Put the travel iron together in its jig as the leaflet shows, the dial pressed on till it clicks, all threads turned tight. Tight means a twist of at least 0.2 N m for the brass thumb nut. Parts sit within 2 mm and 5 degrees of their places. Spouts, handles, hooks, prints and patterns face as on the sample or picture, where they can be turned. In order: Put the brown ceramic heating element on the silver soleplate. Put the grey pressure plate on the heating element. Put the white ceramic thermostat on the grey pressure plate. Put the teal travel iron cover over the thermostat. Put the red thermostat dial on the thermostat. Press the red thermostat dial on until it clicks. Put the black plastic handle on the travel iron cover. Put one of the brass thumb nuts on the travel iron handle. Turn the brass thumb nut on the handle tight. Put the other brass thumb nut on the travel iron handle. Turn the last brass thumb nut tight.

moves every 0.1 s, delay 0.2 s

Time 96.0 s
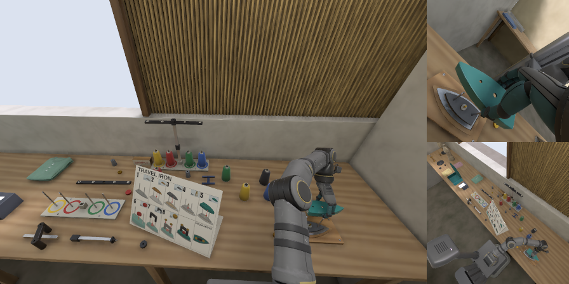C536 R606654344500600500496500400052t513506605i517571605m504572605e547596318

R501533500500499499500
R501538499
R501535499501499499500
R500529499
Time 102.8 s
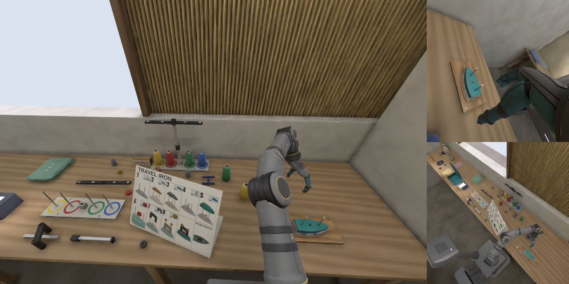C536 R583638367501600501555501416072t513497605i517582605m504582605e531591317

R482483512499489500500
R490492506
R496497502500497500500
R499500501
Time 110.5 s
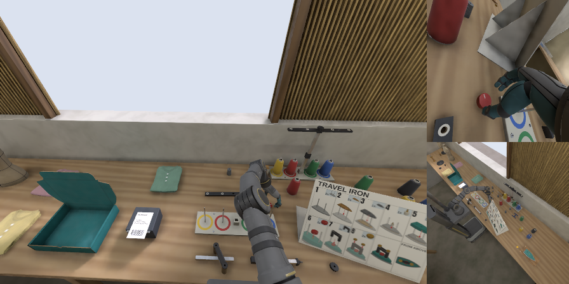C537 R573688367500600500573500432046t513510605i517568605m504569605e527612314

R500503500
R500505500
R500508500
R500508500
R500509500
R500508500
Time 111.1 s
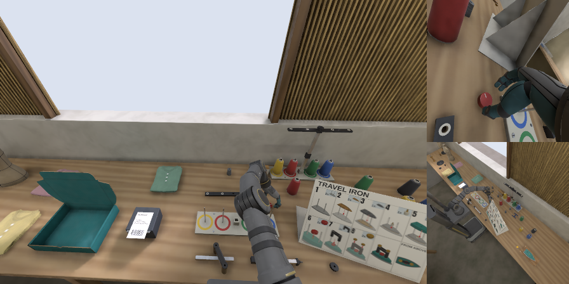C537 R573689367500600500573500432046t513510605i517568605m504569605e527613315

R501509500
R501508500
R501509499
R500508500
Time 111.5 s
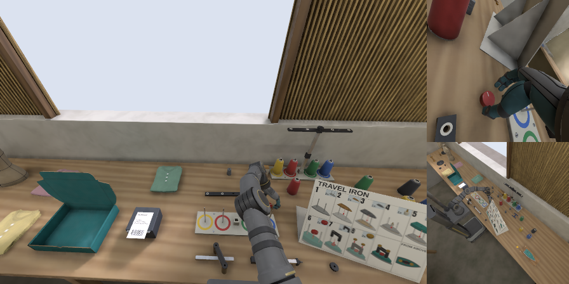C537 R573691367500600500573500432046t513510605i517568605m504569605e527614315

R500508500
R500508500
R501509500
R501509500
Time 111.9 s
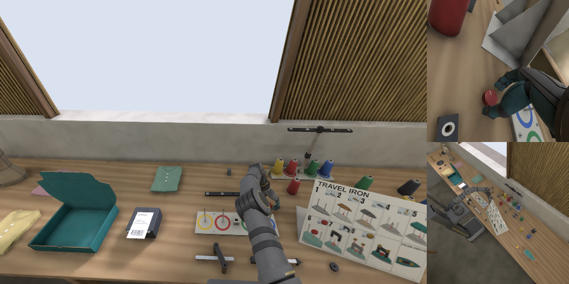C537 R573694367500600500573500432046t513510605i517568605m504569605e528616315

hold
hold
hold
hold
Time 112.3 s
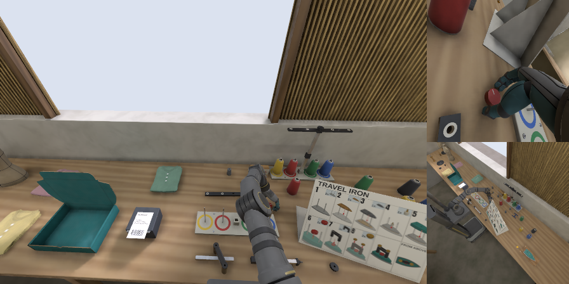C537 R573696367500600500573500432046t513510605i517568605m504569605e529618315

Rt500503500i500497500m500497500
Rt500505500i500495500m500495500
hold
Rt500505500i500495500m500495500
Rt500505500i500496500m500495500
Ri500496500m500495500
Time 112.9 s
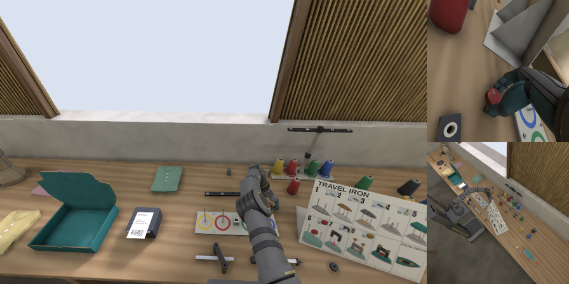C537 R573696367500600500573500432037t513514605i517564605m504564605e529618315

Rt500505500i500496500m500495500
Rt500505500i500496500m500495500
Rt500500499i500498500m500498500
Rt500507498i500497499m500499499
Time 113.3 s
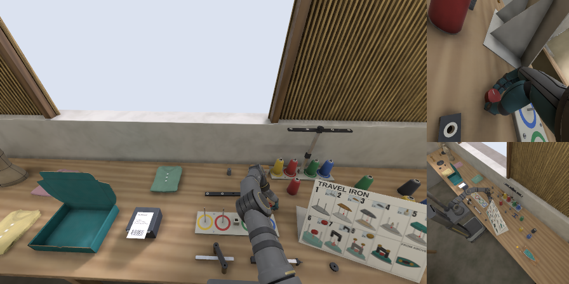C537 R573696367500600500573500432028t513518605i517560605m504559605e529618315

Rt501514496i500493498m500497498
Rt501519495i500490497m500495498
Rt501515497i500492499m500495499
Rt501511498i500494499m500496499
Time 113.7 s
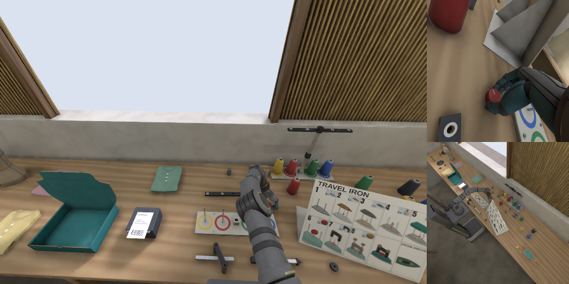C537 R573696367500600500573500432026t513520604i517558605m504559605e529618315

R500499500
R500489500
R500475500
R501457500
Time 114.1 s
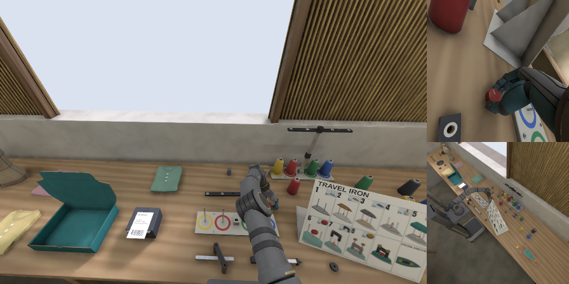C537 R573696367500600500573500432025t513521604i518559605m503559605e529618315

R501443499
R503430495e487455490
R505422490e487450486
R511420479500501500500e486446481
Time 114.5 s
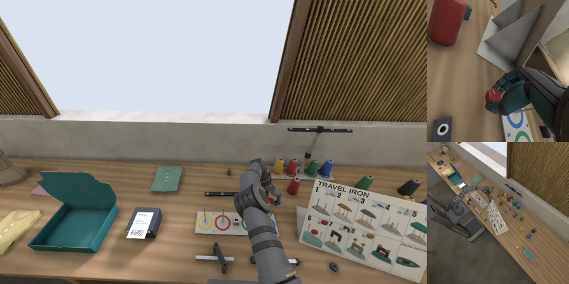C537 R573683367500600500573500432025t513520604i518559605m503559605e527610314

R517425467500502500500t501512497i499492498e487444476
R526443450500504500500t501514496i499491497m500494498
R533463436499506500500t502516496i499490497
R539482426499507501500
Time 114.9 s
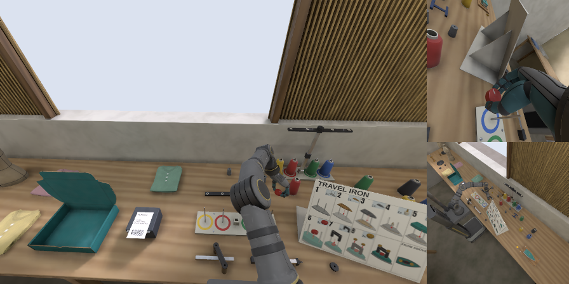C537 R576658361500600501573500431025t513520604i518558605m503559605e522594309

R542493422499508500500
R546499422499509500500
R549502424499510500500
R556502429499511500500
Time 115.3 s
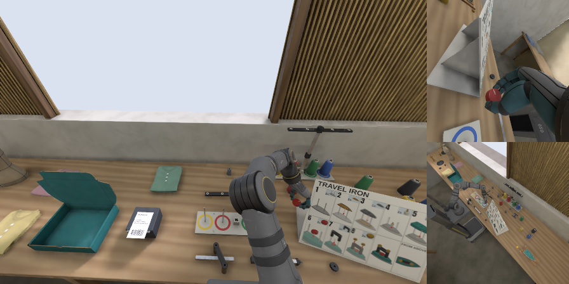C537 R587651339500600501568501426025t513521604i517558605m503558605e520580301

R561502436499511500500
R561498450499511500500
R555495464500509500500t500514496i500492498
R544493479500507499500t500510498i500494499m501496499
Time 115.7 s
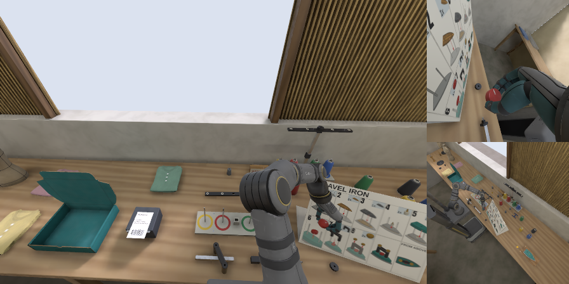C537 R604651318499600500559501419025t513521604i517558605m503558605e525574298

R533493488
R520495495500503499500
Rm500496499
hold
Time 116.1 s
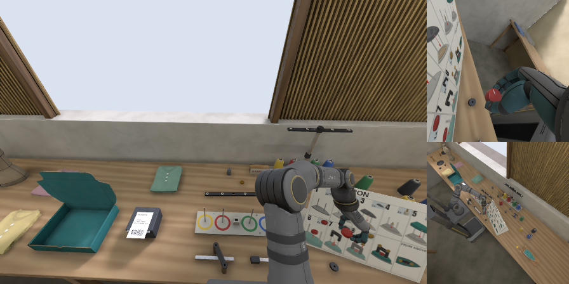C536 R619648319500600500553500415026t513520604i517558605m504558605e536574308

hold
hold
B496500500
B484500501
B472500501
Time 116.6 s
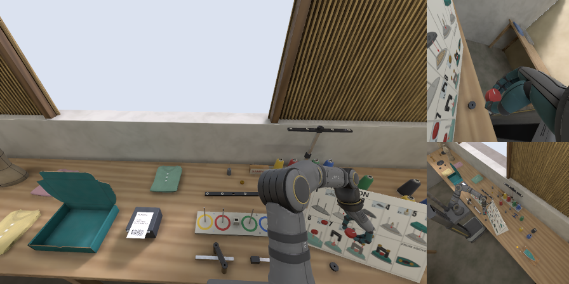C536 R621647319500600500553500415026t513520604i517558605m503558605e538574308

B466500501
B474500501
B488499501
B499495500
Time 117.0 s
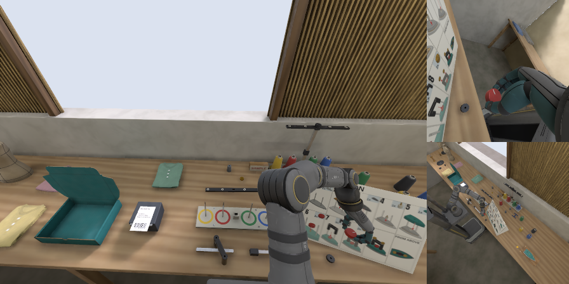C536 R622647314500600500552500415026t513520604i517558605m503558605e539574304

B502488500
B501481500
B500474500
B499467500
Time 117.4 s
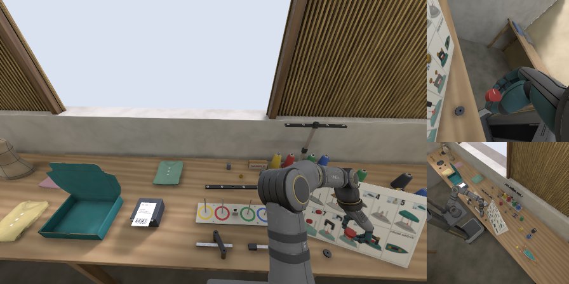C537 R621646315500600500553500415026t513520604i517558605m503558605e538573304

B500460500
B500453499
B500448499
B500443500
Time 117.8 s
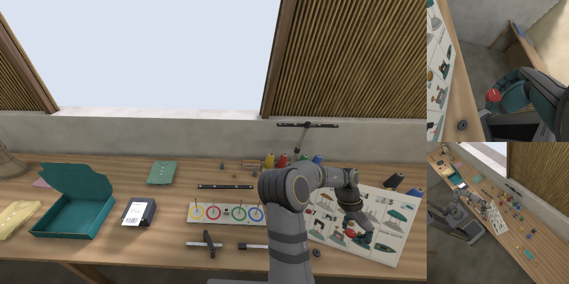C537 R622645318500600500553500415026t513520604i517558605m503558605e540572307

B500438500
B500433500
B500430499
B500427499
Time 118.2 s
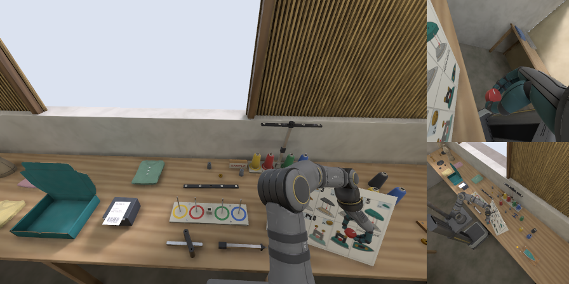C537 R625649317500600500553500415026t513520604i517558605m503558605e543576306

B500424499
B500422500
B500422500
B500421500
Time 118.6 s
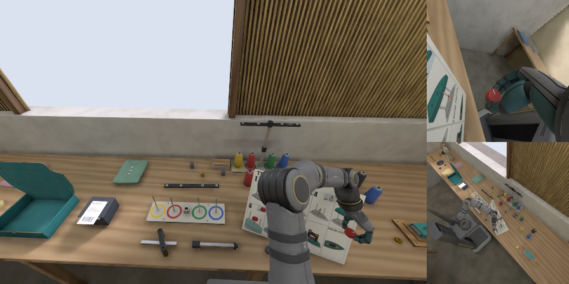C536 R626648318500600500553500415026t513520604i517558605m503558605e543575307

B500421500
B500422499
B500425499
R500501500 B500427499
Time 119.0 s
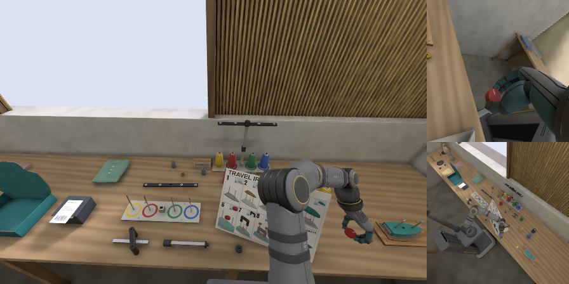C537 R628648316500600500552500415026t513520604i517558605m503558605e545575305

B500430500
B500433500
B500437500
B500442500
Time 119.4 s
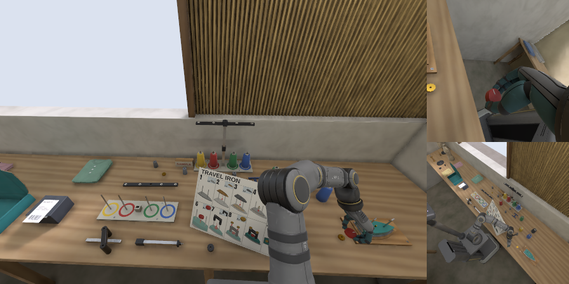C537 R623648320500600500553500415026t513520604i517558605m503558605e540575310

B500448500
B500454500
B500459499
B500466499
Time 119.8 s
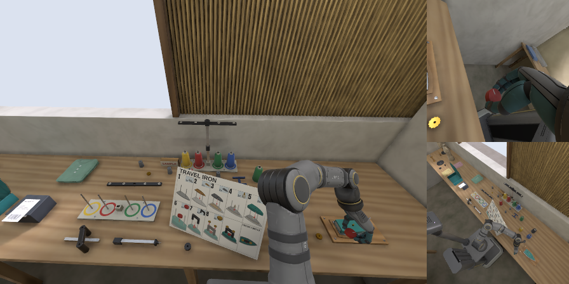C537 R629649318500600500554500416026t513520604i517558605m503558605e546576306

B500473500
B500480500
B500487500
hold
